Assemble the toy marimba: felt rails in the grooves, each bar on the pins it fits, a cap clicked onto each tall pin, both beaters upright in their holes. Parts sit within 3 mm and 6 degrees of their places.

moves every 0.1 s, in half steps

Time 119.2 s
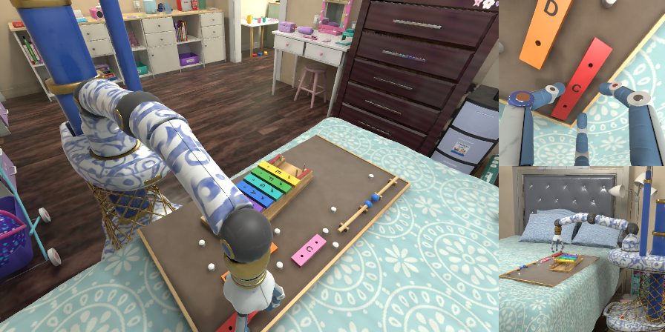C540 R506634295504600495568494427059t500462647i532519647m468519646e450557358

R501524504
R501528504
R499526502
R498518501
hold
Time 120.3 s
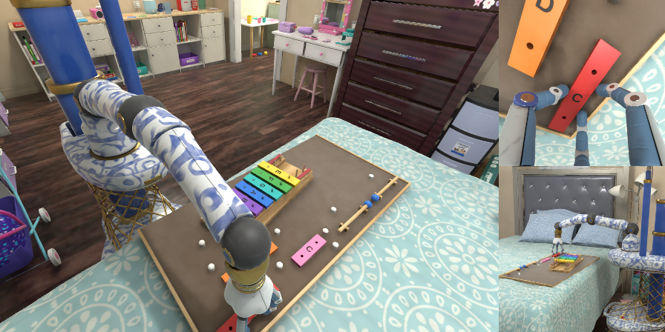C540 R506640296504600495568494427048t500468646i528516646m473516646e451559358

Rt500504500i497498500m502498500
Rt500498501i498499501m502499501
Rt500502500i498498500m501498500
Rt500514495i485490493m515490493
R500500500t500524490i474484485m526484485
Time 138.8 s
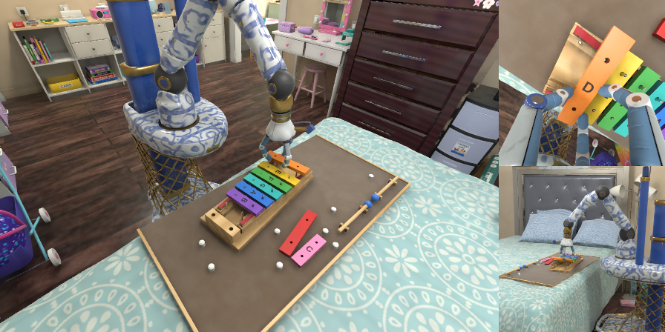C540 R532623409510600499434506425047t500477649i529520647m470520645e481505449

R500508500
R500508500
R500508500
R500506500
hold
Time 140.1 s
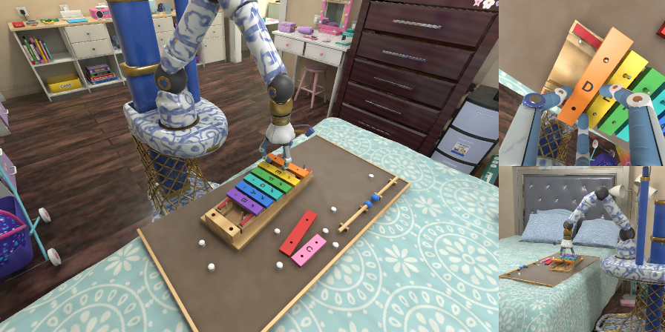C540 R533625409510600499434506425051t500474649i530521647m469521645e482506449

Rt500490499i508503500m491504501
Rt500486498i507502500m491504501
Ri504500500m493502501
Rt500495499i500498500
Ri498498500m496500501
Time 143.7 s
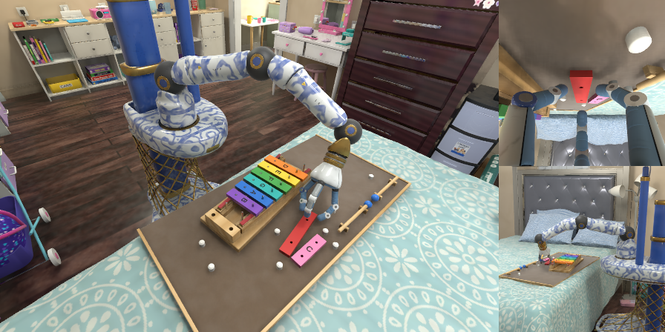C540 R551635361462576448547467418045t500469646i526515646m474515646e514555437

R499510502t500508498i490494497m510494497
R499510502t500496501i505503502m494503502
R500510500t500496501
R500510500
R500508500t500498501
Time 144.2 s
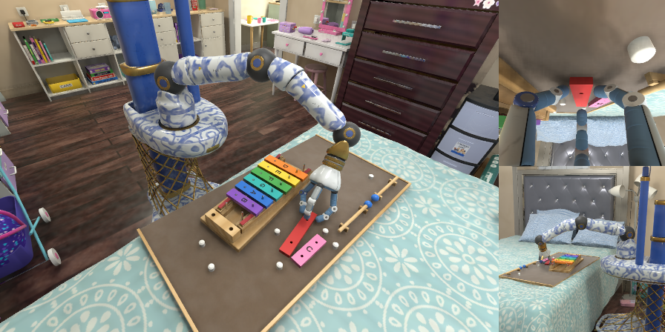C540 R551638361463577448546467418044t500469646i526515646m474515646e514556437

R500506500
R500504500
R500504500
R500500500
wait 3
Rt500499500
hold
hold
R500502500
hold
R500504500
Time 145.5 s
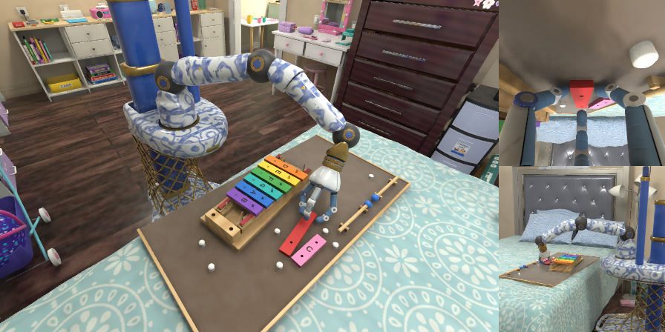C540 R551638361462577448547467418046t500469646i527515646m473515646e514557437

hold
Rt500498501
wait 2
Rt500509500i493496500
Rt500513500
hold
Rt500507500i495496500
Rt500506499i492491499
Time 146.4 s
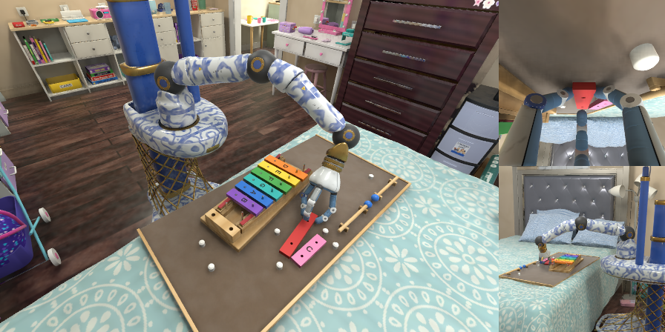C540 R551639362462577448547467418038t500478647i523516647m473515646e514557437

Ri492489498
Ri491486497
Ri490483494
Ri490482493
Ri492482493
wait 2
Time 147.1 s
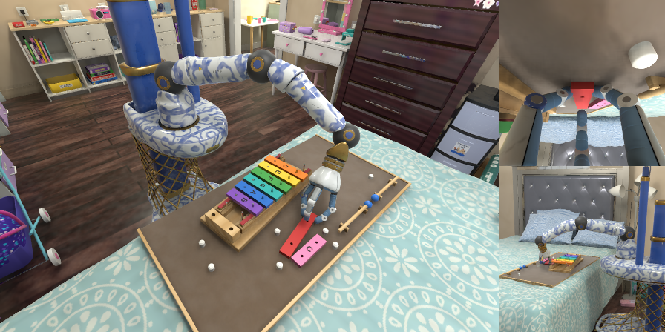C540 R551639361463577448546467418037t500476648i522513648m473515646e514557437

R498492499505498497500
R496480499510498492500
R495464497518500486500
R493452494526500482500
R492448492528500481500
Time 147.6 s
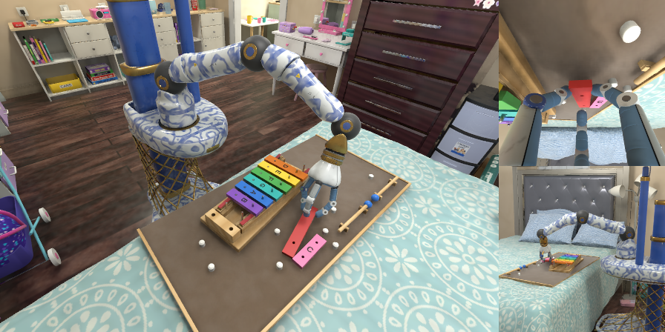C540 R550631361472587459544474414039t500474649i524510648m473515646e510547433

R490448491528500479500
R490450489530500479500
R489452489530500479500
R489458489526500482500
R490466489521500485500
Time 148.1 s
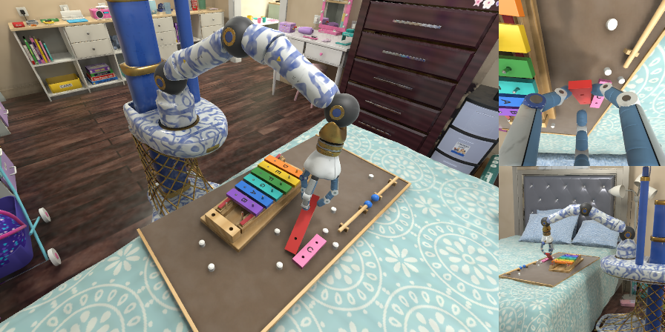C540 R548619359488598481541488410039t500474649i524509648m473515646e498534423

R495482495513500491500
R499494498
hold
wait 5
R498500499
hold
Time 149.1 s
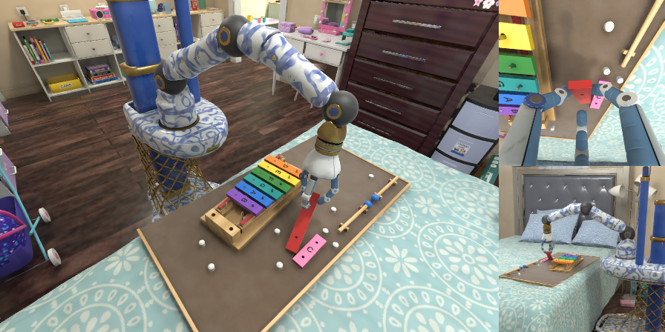C540 R547618358491598485541490409039t500474649i524509648m473515646e496533420

R500500500
hold
R498496499503500497500
R494488498510500492500
R491480495518500488500
R491474495526500482500
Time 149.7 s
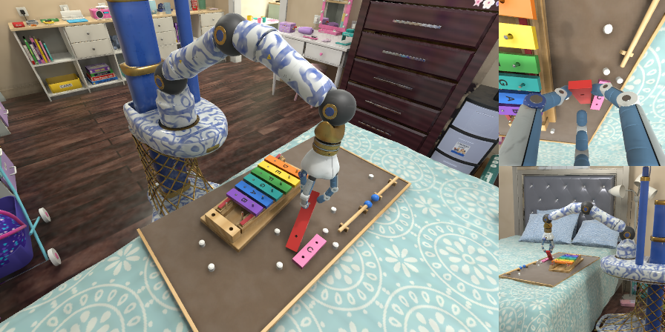C540 R547616358495600492540494409039t500474649i524509648m473515646e493532418

R490470497531500477500
R494470498531500475500
R499472504531500475500
R506474510533500476500
R510478515533498476500
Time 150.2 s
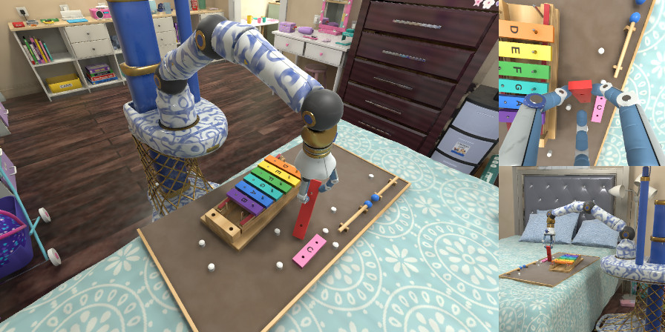C540 R546609359516597519541511409039t500474649i524509648m473515646e483532407

R517484523533498476500
R523486531533500476500
R528490536533500476500
R532492542533500478500
R535494547533500478500
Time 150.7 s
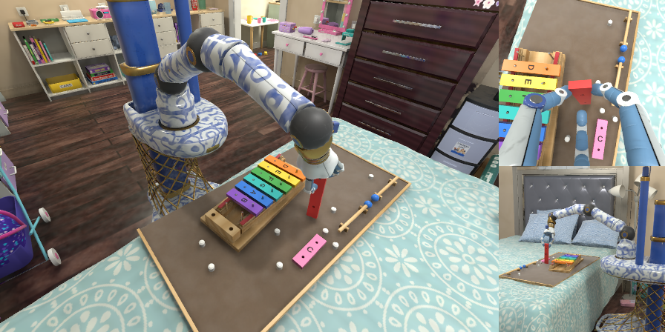C540 R552605367533584543545526415039t500474649i524509648m473515646e479537400

R537496547530500479500
R539500550528500479500
R539502550526500480500
R539502550526500480500
R539504550526500482500
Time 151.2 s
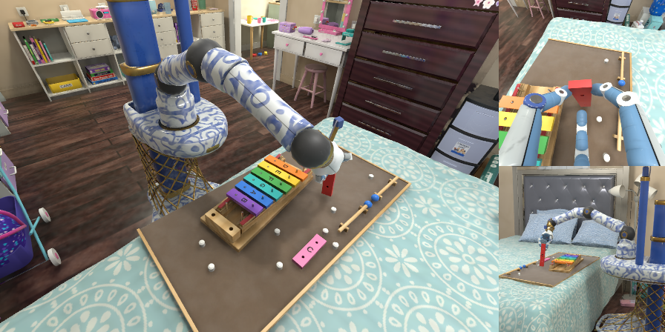C540 R564605382547561564552539424039t500474649i524509648m473515646e479543397

R539504550524500481500
R538506552524500481500
R536504551523500483500
R536504551523500483500
R537504549521500485500
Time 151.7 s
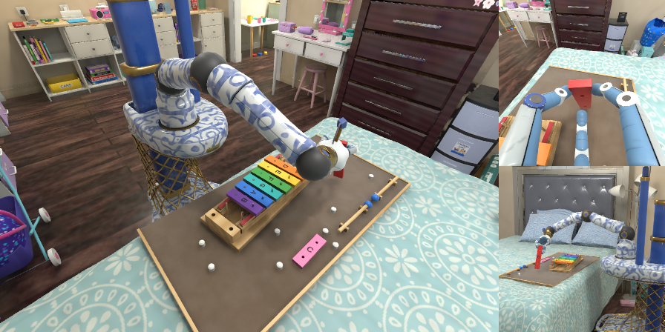C540 R573605394554541574558545432039t500474649i524509648m473515646e481549395

R532504542518500486500
R525502531513500489500
R514500518508500494500
hold
R501500502502502499500
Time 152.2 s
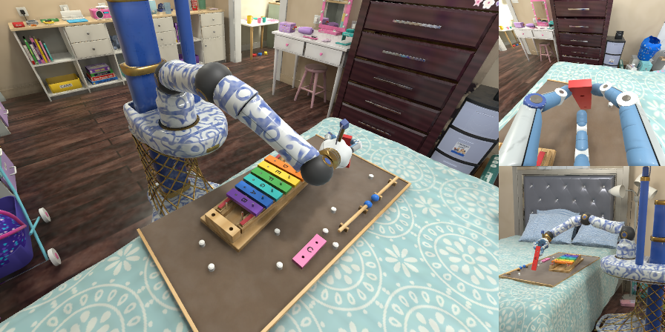C540 R580606403557527578563547438039t500474649i524509648m473515646e483554395

hold
R498500499500500500500
R503502503
R512508509
R514518508
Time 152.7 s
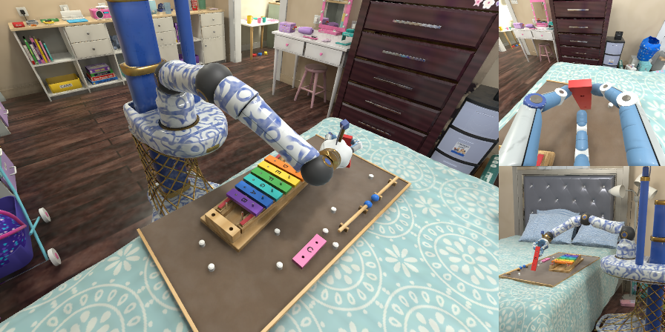C540 R581607404557526578562548438039t500474649i524509648m473515646e483555395

R507528496498500501500
R495528480493500504500
R483520471490500508500
R476516465487502511500
R472516464482502512500
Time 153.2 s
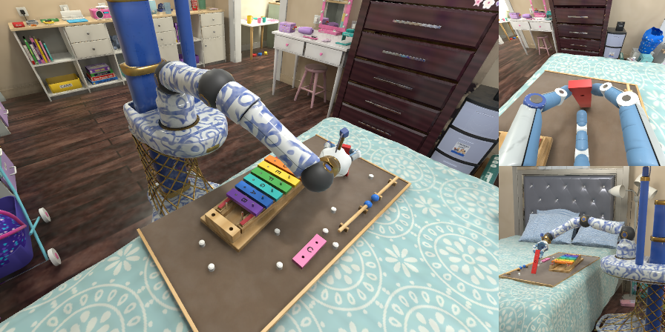C540 R579613399556534575560546435039t500474649i524509648m473515646e484557395

R474518466479500515500
R473520468476500519500
R475522471474500520500
R477520471472500519500
R480522474472500519500
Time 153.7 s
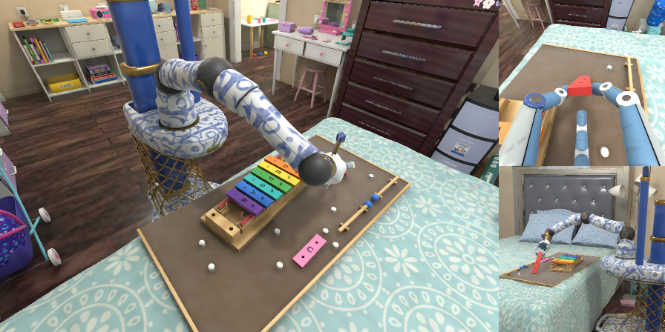C540 R572619390549557566553540425039t500474649i525508648m473515646e484551397

R483520479472500521500
R486518484472500521500
R489518487472500521500
R491518487472500521500
R492518490472500521500
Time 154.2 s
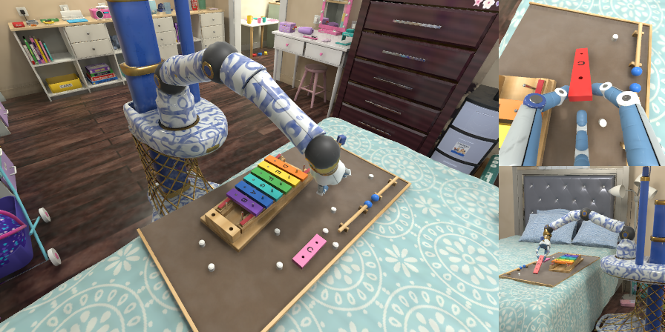C540 R568625385537580548546529416039t500474649i525509648m473515646e488544403

R494520492472500521500
R493520494472500521500
R495518495472500521500
R497518495472500521500
R497520497470500521500
